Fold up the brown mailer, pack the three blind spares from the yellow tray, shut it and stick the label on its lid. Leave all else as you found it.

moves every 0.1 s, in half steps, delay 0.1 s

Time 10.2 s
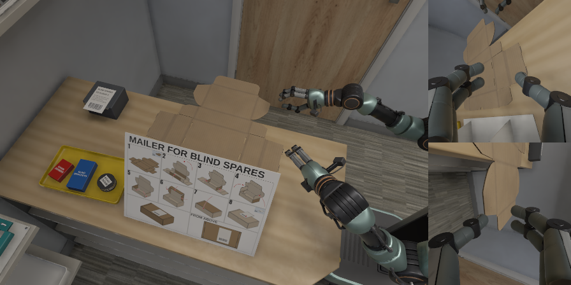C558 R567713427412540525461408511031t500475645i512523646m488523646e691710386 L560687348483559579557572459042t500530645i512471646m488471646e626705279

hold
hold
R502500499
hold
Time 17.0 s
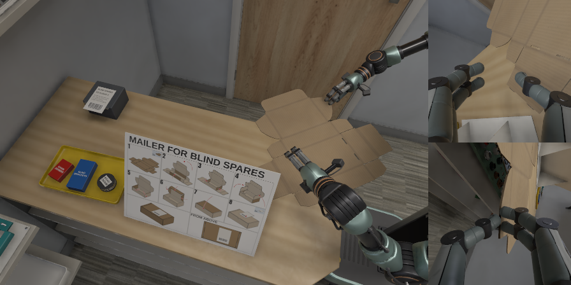C558 R616722435426544449464410475000t500493642i512509644m488508644e726654461 L560688348483559579557572459042t500530645i512471646m488471646e625705279

R488498493500482500500
R483498492500482500500
R479498492502484499500
R474498491502484499500
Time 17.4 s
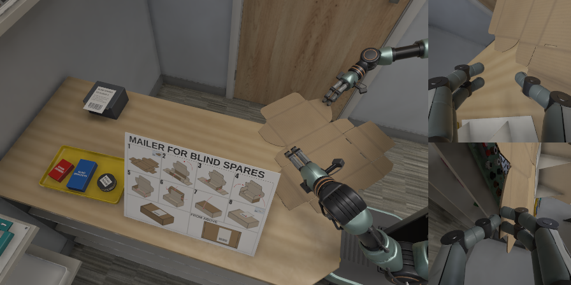C558 R613723434433544440468410471000t500493642i512509644m488508644e725669454 L560688348483559579557572459042t500530645i512471646m488471646e625705279

R472498491499484498500
R470498490499484498500
R468498491500484500500
R466498491500484500500
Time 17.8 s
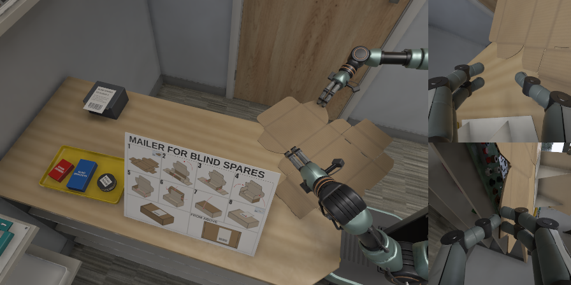C558 R607723433440544433470410468000t500493642i512509644m488508644e719680449 L560688348483559579557572459042t500530645i512471646m488471646e625705279

R472496489502486499500
R485496492
hold
R502498499
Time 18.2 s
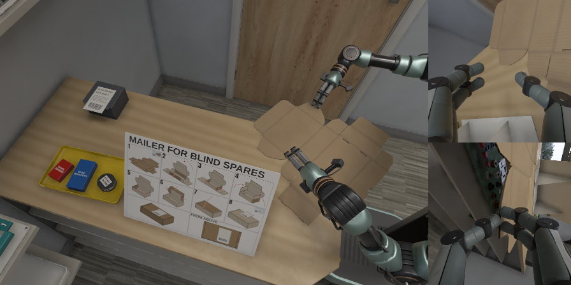C558 R602723431445544429473410465000t500493642i512508644m488508644e709688445 L560688348483559579557572459042t500530645i512471646m488471646e625705279

hold
R489498497500496500500
R460500493500490500500
R436500487500482500500
